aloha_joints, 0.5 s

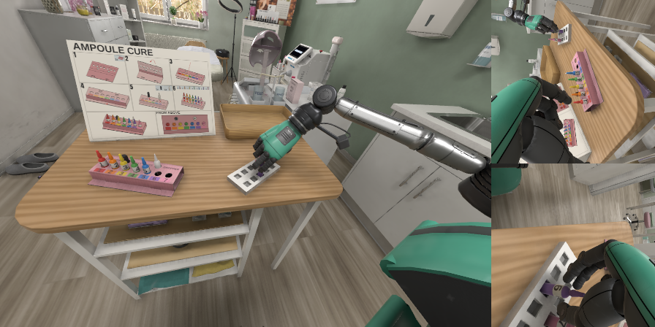R joints 83 87 -65 110 122 -71 -101, 475 -311 883, 44 4 -90, -33 94 -12, 24, tips 15 27 125, 24 67 126, 6 66 126, -10 40 66, -22 39 60. L joints 126 80 -96 95 136 -73 -108, 540 314 1008, 60 -20 -78, 32 95 0, 61, tips 15 5 124, 15 -99 126, 6 -44 74, -10 -40 66, -21 -39 60. Torso joints 152. Base. Head -30 28. Camera 188 -45 1199, 63 -44 -65, -48 -87 12
[2.195, 1.402, -1.679, 1.662, 2.379, -1.270, -1.883, 0.64, 0.015, 0.005, 0.124, 0.015, -0.099, 0.126, 0.006, -0.044, 0.074, -0.010, -0.040, 0.066, -0.021, -0.039, 0.060, 1.451, 1.524, -1.138, 1.926, 2.122, -1.243, -1.763, 0.26, 0.015, 0.027, 0.125, 0.024, 0.067, 0.126, 0.006, 0.066, 0.126, -0.010, 0.040, 0.066, -0.022, 0.039, 0.060, 0.152, 0.000, 0.000, 0.000, -0.520, 0.490]

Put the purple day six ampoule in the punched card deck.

[2.195, 1.402, -1.679, 1.662, 2.379, -1.270, -1.883, 0.64, 0.015, 0.006, 0.124, 0.015, -0.099, 0.125, 0.006, -0.044, 0.074, -0.010, -0.040, 0.066, -0.021, -0.039, 0.060, 1.432, 1.527, -1.149, 1.930, 2.116, -1.218, -1.779, 0.20, 0.015, 0.031, 0.125, 0.024, 0.063, 0.126, 0.006, 0.063, 0.126, -0.010, 0.040, 0.065, -0.022, 0.039, 0.060, 0.152, 0.000, 0.000, 0.000, -0.519, 0.490]
